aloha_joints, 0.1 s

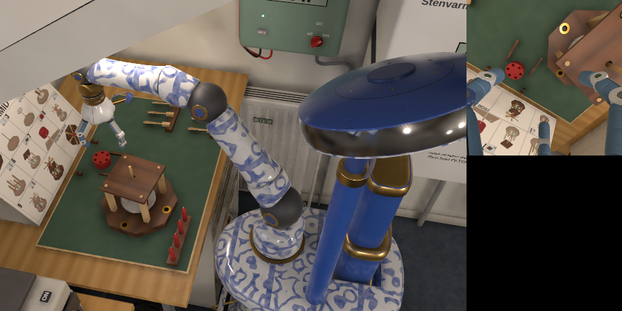R joints 25 35 19 61 -11 86 -105, 586 -135 1021, -1 0 -100, -11 99 0, 104, tips 0 -66 147, 50 29 147, -49 28 147. Torso joints 448. Base. Camera 52 721 2062, 12 -63 -77, -98 -19 0
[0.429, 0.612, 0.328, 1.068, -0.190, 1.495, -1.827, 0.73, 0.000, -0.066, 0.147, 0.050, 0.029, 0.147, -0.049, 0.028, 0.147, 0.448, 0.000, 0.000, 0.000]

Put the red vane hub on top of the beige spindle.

[0.429, 0.730, 0.325, 0.935, -0.216, 1.502, -1.907, 0.60, 0.000, -0.058, 0.147, 0.040, 0.023, 0.147, -0.039, 0.022, 0.147, 0.448, 0.000, 0.000, 0.000]
